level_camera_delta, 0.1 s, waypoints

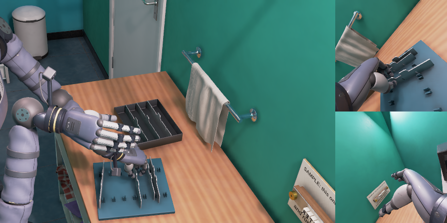R -48 691 858, 85 33 42, 51 -29 -81, 96, tips 15 -12 123, 21 106 124, 4 106 125, -13 107 122, -28 104 102. L -12 1166 1180, 6 98 20, -94 12 -31, 4, tips 16 -33 124, 16 -61 126, 7 -44 75, -10 -40 66, -21 -39 59. Base. Camera 1227, 5 60 80, 100 -8 0

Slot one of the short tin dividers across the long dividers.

R499500499 L499505500500500500499t500500500i500500500m500500500r500500500l500500500 B500500500
